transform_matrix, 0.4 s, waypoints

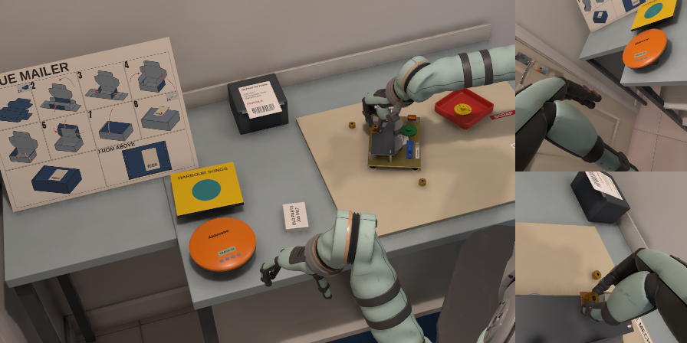R 425 -441 67, 0 0 -100, 91 -41 0, 5, tips 14 26 105, 13 52 105, 6 37 53. L 392 103 193, 0 0 -100, -100 0 0, 81, tips 13 10 103, 18 -89 104, 3 -89 105. Base. Camera 83 775 1222, 33 -62 -71, -92 -39 -8
right matrix: 0.411 0.912 0.002 0.425 0.912 -0.411 -0.001 -0.441 0.000 0.002 -1.000 0.067; gripper: 0.005; thumb: 0.014 0.026 0.105; index: 0.013 0.052 0.105; middle: 0.006 0.037 0.053
left matrix: 0.000 -1.000 -0.002 0.392 -1.000 0.000 0.001 0.103 -0.001 0.002 -1.000 0.193; gripper: 0.081; thumb: 0.013 0.010 0.103; index: 0.018 -0.089 0.104; middle: 0.003 -0.089 0.105
base: 0.000 0.000 0.000

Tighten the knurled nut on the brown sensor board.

right matrix: -0.277 0.961 -0.005 0.423 0.961 0.277 0.005 -0.440 0.006 -0.004 -1.000 0.067; gripper: 0.011; thumb: 0.013 0.022 0.105; index: 0.013 0.055 0.105
left matrix: 0.000 -1.000 -0.001 0.391 -1.000 0.000 0.001 0.102 -0.001 0.001 -1.000 0.194
